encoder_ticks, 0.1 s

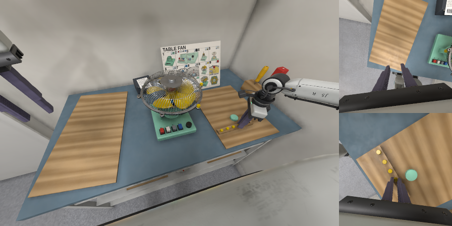R joints 93 85 -111 103 -94 71 -35, 373 -478 33, 0 0 -100, 80 -60 0, 13. L joints 125 52 -102 103 114 -101 -109, 420 260 314, 0 0 -100, 35 -94 0, 39. Torso joints 389. Base. Head -15 50. Camera 144 -21 534, 62 -17 -76, -27 -96 0
3102,3014,780,3215,979,2861,1654,13,3473,2644,884,3218,3348,901,805,39,389,0,0,2048,1872,2615

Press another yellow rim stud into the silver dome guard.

3122,3028,803,3231,985,2904,1654,0,3473,2645,885,3219,3348,901,805,39,389,0,0,2048,1873,2614
